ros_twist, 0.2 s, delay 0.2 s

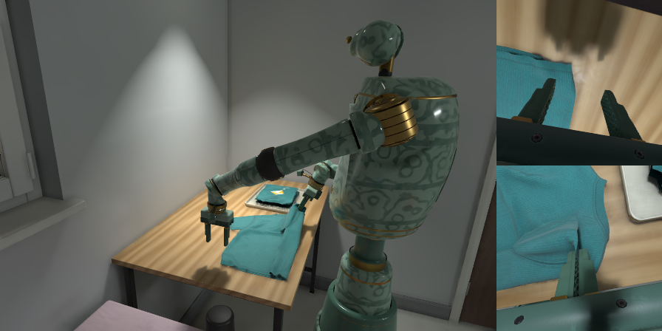R 268 -288 102, 43 -4 -90, -8 -100 0, 2. L 531 93 100, 1 0 -100, 100 -9 1, 60. Base. Camera 165 1044 704, 25 -92 -30, -96 -26 2

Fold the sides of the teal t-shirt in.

right_twist: {linear: {x: -0.021, y: -0.001, z: 0.025}, angular: {x: -0.01, y: -0.32, z: 0.02}}
right_gripper: {position: 0.000}
left_twist: {linear: {x: 0.000, y: 0.000, z: 0.000}, angular: {x: 0.00, y: 0.00, z: 0.00}}
left_gripper: {position: 0.060}
cmd_vel: {linear: {x: 0.000, y: 0.000}, angular: {z: 0.00}}
